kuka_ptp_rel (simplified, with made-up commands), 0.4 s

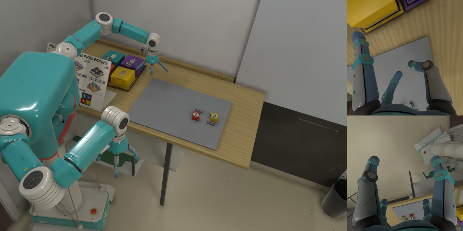R joints 89 69 -60 108 -72 103 143, 417 -260 1136, 0 0 -100, -15 99 0, 126, tips 0 -73 124, 73 0 123, 0 73 123, -72 0 123. L joints 66 88 -77 81 -78 76 103, 444 564 952, -1 -1 -100, -13 99 -1, 22, tips 0 18 123, 93 0 112, 0 -18 123, -96 0 109. Torso joints 467. Base. Camera 592 -897 2023, 1 71 -70, 99 7 9

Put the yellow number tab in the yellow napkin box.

R: GRIP(125.7)
L: PTP_REL {A1 1.88, A2 -5.40, A3 0.27, A4 -5.59, A5 -1.07, A6 2.08, A7 2.04}
L: GRIP(22.2)
L: SET_index({index_x -1.4, index_y 0.0, index_z 1.2})
